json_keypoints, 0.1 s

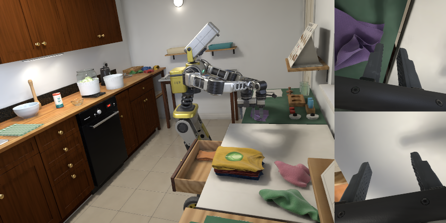R 398 -225 897, 1 0 -100, 99 -10 1, 60. L 492 -96 851, -1 -4 -100, -11 -99 4, 22. Base. Camera 364 -1817 1501, -28 91 -31, 96 25 -14
{"right": {"points": [397.2, -224.8, 1017.2, 358.2, -220.7, 897.0, 437.7, -228.7, 897.4]}, "left": {"points": [493.3, -91.4, 970.5, 490.2, -117.1, 851.5, 494.8, -75.4, 849.8]}, "base": [0.0, 0.0, 0.000]}

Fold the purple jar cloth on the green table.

{"left": {"points": [492.9, -86.2, 984.2, 488.3, -112.3, 865.3, 495.1, -70.9, 863.4]}}
